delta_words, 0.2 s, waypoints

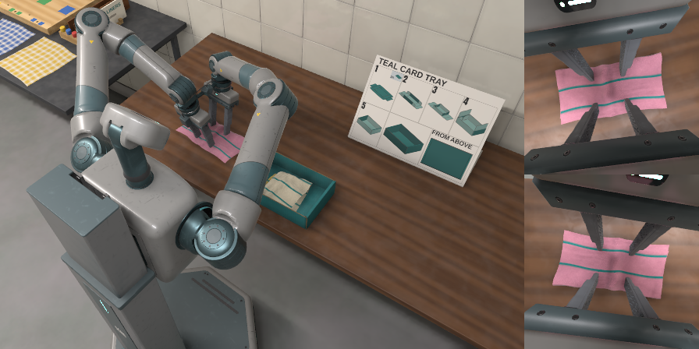R -200 1235 1264, -12 98 -14, -74 0 67, 61. L -253 1234 1206, 13 98 14, 74 0 -68, 61. Base. Camera 1257, -3 77 64, 100 4 0

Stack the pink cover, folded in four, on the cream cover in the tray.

R down 10 L down 10 B500499500
